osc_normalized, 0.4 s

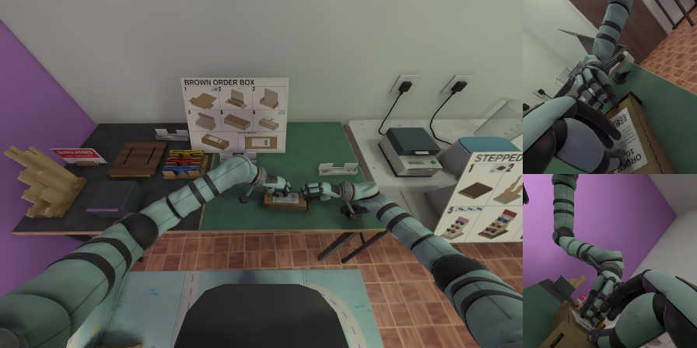R 458 -151 789, 4 81 -58, 10 58 81, 21, tips 13 20 105, 18 54 105, 4 54 105. L 469 -68 780, 2 -24 -97, -8 97 -24, 12, tips 13 -28 104, 18 -52 105, 3 -52 105. Base. Head 0 45. Camera 150 -1 1339, 59 0 -81, 0 -100 0

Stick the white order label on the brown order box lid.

[-0.013, -0.096, 0.036, -0.298, 0.015, -0.085, 0.88, 0.001, 0.047, -0.001, 0.000, -0.031, 0.000, 0.000, -0.042, 0.001, 0.000, -0.002, 0.000, 0.000, 0.000, 0.000, 0.37, 0.000, 0.006, 0.000, 0.000, 0.000, 0.000, 0.000, 0.000, 0.000, 0.000, 0.000, 0.000, 0.000, 0.000]
